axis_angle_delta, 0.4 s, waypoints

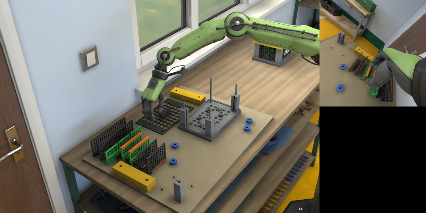R 519 -631 193, 0 -1 -100, 100 4 0, 38, tips 15 20 124, 24 73 125, 6 74 126, -10 40 66. Base. Camera 1424 203 1037, -62 -56 -55, -64 77 -6

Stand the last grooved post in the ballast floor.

position: 0.0 0.0 0.0; gripper: 3.8; thumb: 0.0 0.0 0.0; index: 0.0 0.0 0.0; middle: 0.0 0.0 0.0; ring: 0.0 0.0 0.0
base: 11.8 0.0 -0.3
